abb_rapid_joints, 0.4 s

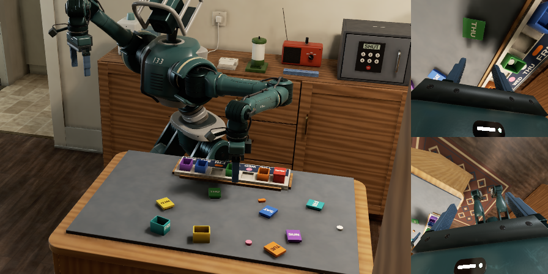R joints 133 4 -100 71 -48 99 -114, 415 31 297, 0 0 -100, 0 -100 0, 110. L joints 84 126 -79 105 94 -96 -57, 152 617 80, -1 0 -100, -58 -81 0, 60. Torso joints 299. Base. Camera 1060 1808 905, -50 -75 -43, -84 54 3
T_ROB_R: MoveAbsJ [132.5,4.2,-99.9,70.6,-48.0,98.5,-114.1], vmax, fine, tool0;
T_ROB_R: g_MoveTo 110.0;
T_ROB_L: MoveAbsJ [84.5,126.5,-79.3,104.8,94.4,-95.7,-56.9], vmax, fine, tool0;
T_ROB_L: g_MoveTo 59.7;
Set_torso [299.4];
Set_base [0.0,0.0,0.0];

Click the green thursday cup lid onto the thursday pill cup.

T_ROB_R: MoveAbsJ [132.4,4.3,-100.0,71.1,-48.1,98.2,-113.9], vmax, fine, tool0;
T_ROB_L: MoveAbsJ [84.1,116.6,-83.8,103.1,92.7,-90.6,-44.9], vmax, fine, tool0;
Set_torso [301.0];
Set_base [-0.2,0.1,0.0];
